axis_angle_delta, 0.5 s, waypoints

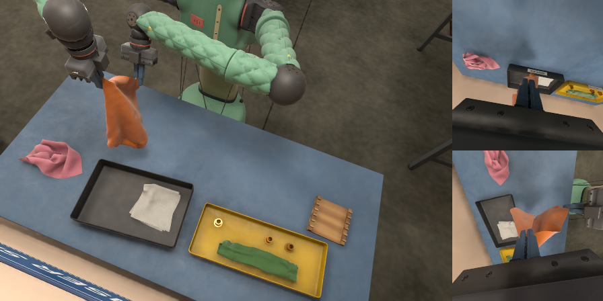R 770 -72 451, -3 0 -100, -99 -13 3, 2. L 606 -79 275, 50 6 -86, -10 99 2, 2. Base. Camera 1150 373 1089, -45 -8 -89, -35 93 9

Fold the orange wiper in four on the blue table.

right position: -0.3 0.0 -3.5; rotation: -0.10 0.98 -0.19 1.3; gripper: 0.0
left position: -5.0 0.2 2.8; rotation: -0.08 0.99 -0.12 15.5; gripper: 0.0
base: 0.0 0.0 0.0
